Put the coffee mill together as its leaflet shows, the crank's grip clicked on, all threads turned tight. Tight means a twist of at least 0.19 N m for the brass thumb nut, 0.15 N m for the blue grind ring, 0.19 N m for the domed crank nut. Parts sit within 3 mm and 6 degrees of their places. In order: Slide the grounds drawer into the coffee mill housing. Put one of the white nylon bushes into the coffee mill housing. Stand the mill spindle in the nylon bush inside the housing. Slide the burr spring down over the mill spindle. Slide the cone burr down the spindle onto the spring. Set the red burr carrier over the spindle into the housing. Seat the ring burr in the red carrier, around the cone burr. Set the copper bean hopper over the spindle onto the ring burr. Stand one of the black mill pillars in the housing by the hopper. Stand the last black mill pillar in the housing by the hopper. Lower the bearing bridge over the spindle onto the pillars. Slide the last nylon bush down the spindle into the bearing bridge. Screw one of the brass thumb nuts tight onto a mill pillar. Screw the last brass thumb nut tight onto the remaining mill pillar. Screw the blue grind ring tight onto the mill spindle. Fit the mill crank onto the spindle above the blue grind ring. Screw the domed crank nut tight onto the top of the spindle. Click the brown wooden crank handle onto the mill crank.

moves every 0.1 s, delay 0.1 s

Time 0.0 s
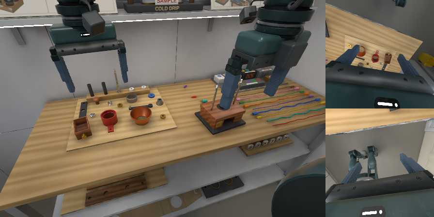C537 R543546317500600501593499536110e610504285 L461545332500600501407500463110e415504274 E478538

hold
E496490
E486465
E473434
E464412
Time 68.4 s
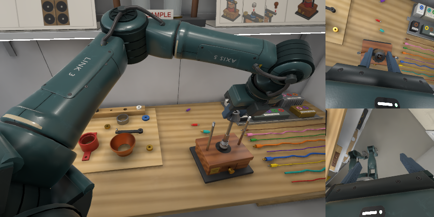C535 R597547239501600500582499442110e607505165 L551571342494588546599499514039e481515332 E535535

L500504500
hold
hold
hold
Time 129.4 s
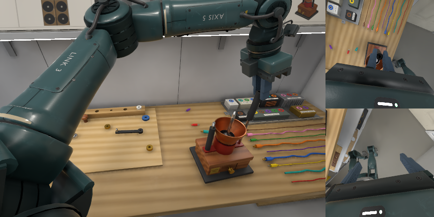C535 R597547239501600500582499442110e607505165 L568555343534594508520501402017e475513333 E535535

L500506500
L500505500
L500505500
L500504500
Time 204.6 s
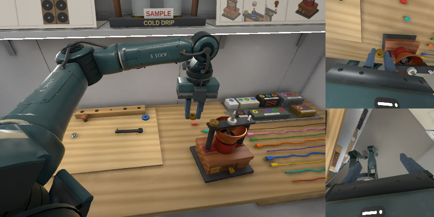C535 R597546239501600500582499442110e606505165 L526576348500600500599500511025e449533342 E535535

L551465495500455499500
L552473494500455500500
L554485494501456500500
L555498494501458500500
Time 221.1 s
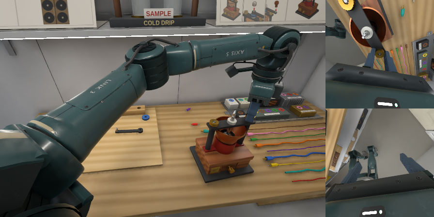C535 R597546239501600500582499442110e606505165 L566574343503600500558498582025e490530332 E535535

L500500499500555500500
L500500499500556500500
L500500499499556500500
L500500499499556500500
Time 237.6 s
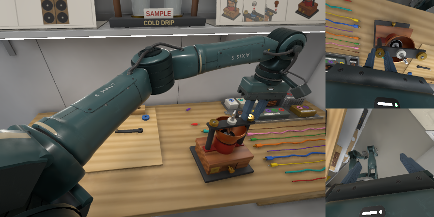C535 R597546239501600500582499442110e606505165 L566575343498600503400499493024e493532331 E535535

L499500499500513500500
L499500499500506500500
hold
hold
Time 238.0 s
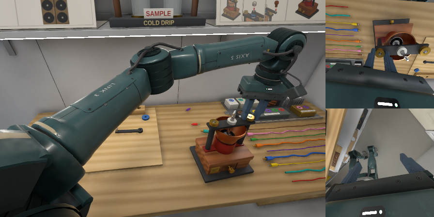C535 R597546239501600500582499442110e606505165 L566575343499600503400499507025e493532331 E535535

hold
L499500500499501501531
hold
hold
hold
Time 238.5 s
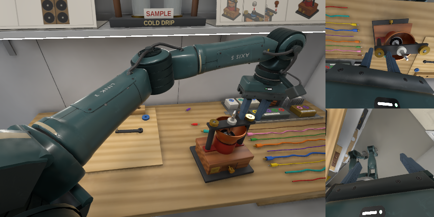C535 R597546239501600500582499442110e606505165 L566575343498600502400498508041e493533331 E535535

hold
hold
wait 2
L500497500
L500491500
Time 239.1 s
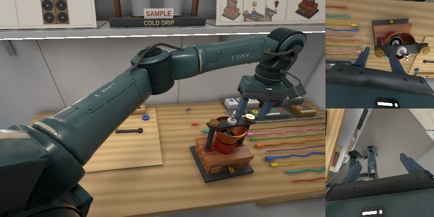C535 R597546239501600500582499442110e606505165 L566575343498600502400498508056e494533331 E535535

L497486502500499500500
L491483505500497500500
L479488514500492500500
L464497524500487500500
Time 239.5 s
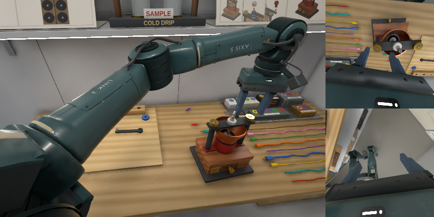C535 R597546239501600500582499442110e606505165 L563569345498600502400498505056e492530331 E535535

L454508530500483500500
L451517531500481500500
L451524531499480500500
L453532531499480500500
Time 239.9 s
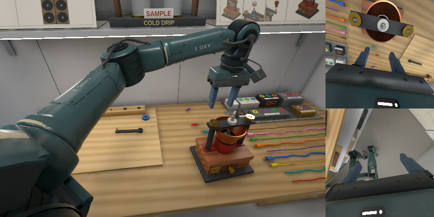C535 R597546239501600500582500442110e606505165 L544573358498600502402499479056e476532339 E535535

L455536529500481500500
L455537529500481500500
L456537529500481500500
L456537529500480500500
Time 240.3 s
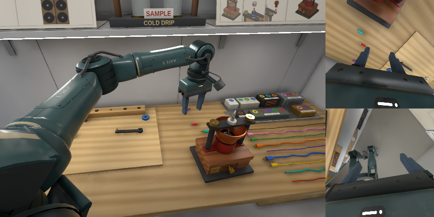C535 R597546239501600500582500442110e606505165 L524588371498600500412499452056e458540342 E535535

L456537529500480500500
L455536529500480499500
L453532530500480499500
L452525531500481500500
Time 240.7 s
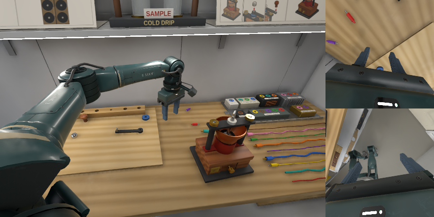C535 R597546239501600500582500442110e606505165 L505604384499600500431499428056e445547342 E535535

L451519533500481500500
L451513533501482500500
L459507527501485500500
L472504519501490500500
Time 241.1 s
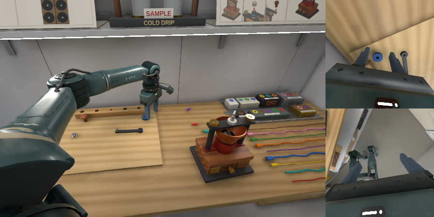C535 R597546239501600500582499442110e606505165 L484612398500600500453500412056e437550340 E535535

L484502511500494500500
L494501504
hold
hold
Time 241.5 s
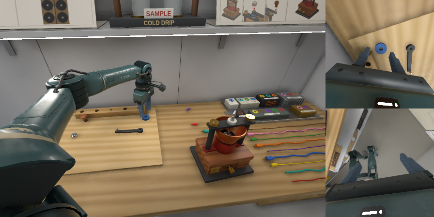C535 R597546239501600500582499442110e606505165 L478613402500600499460500408056e436551340 E535535

L500500500
hold
L500501500
L500504500
L500510499
L500515498e501503500
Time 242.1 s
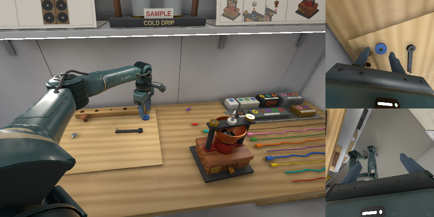C535 R597546239501600500582499442110e606505165 L478614402500600500460500408056e436551340 E535535

L500516497e500502500
L500512498
L500506499
L500502500
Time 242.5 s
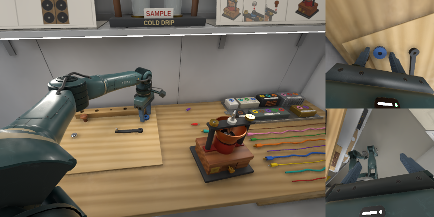C535 R597546239501600500582499442110e606505165 L478620401500600500460500408056e437552340 E535535

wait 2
L500500500500500500460
L500500500500500500460
L500500500500500500460
L500500500500500500460
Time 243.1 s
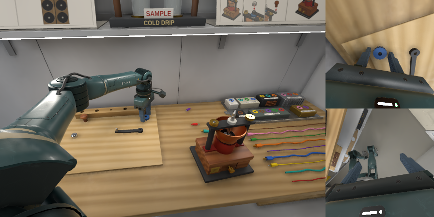C535 R597546239501600500582499442110e606505165 L478620401500600500460500408045e437552340 E535535

L500500500500500500463
hold
L500499500
L500493500
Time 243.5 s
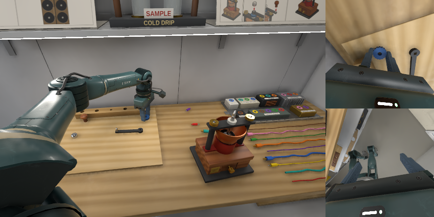C535 R597546239501600500582499442110e606505165 L478620401500600500460500408036e437552340 E535535

L501486499500499500500
L505479493500495500500
L511475486500489500500
L522473473500478500500
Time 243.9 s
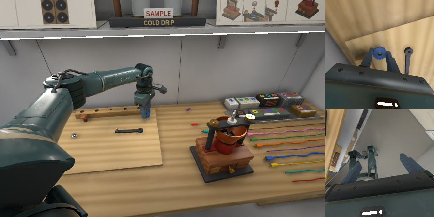C535 R597546239501600500582499442110e606505165 L480612398500600500467500405036e434549339 E535535

L532474460500469500500
L537474454500464500500
L539472454499461500500
L542469458499461500500
